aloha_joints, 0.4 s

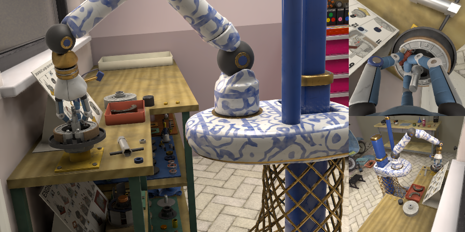R joints -11 34 11 90 -26 65 -57, 542 91 912, 1 -31 -95, -1 95 -31, 5, tips 0 -16 146, 6 6 143, -6 5 143. Torso joints 479. Camera 325 1209 1225, -5 -96 -28, -99 8 -7
[-0.197, 0.597, 0.199, 1.565, -0.453, 1.136, -0.989, 0.04, 0.000, -0.016, 0.146, 0.006, 0.006, 0.143, -0.006, 0.005, 0.143, 0.479]

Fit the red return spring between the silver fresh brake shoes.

[-0.195, 0.600, 0.199, 1.566, -0.452, 1.132, -0.990, 0.00, 0.000, -0.005, 0.141, 0.001, 0.001, 0.139, 0.000, 0.000, 0.139, 0.479]
